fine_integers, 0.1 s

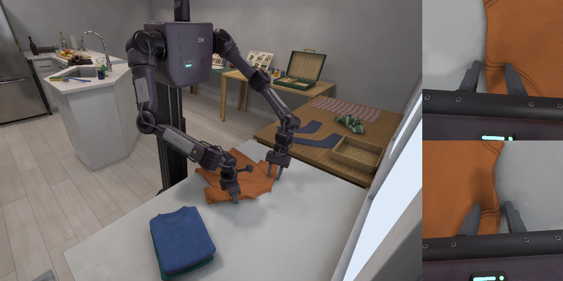R 524 -118 16, 14 20 -97, 84 -54 1, 38. L 567 137 16, 5 -21 -98, -97 -23 0, 38. Base. Camera 901 -661 691, -60 62 -51, 71 71 2
52356,-11833,1609,-26390,-14479,-3328,3770,56658,13663,1567,23542,-18553,2512,3827,0,0,0

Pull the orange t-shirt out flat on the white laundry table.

52342,-11823,1336,-26423,-14456,-3336,3454,56596,13650,1345,23565,-18557,2511,3529,-9,1,1
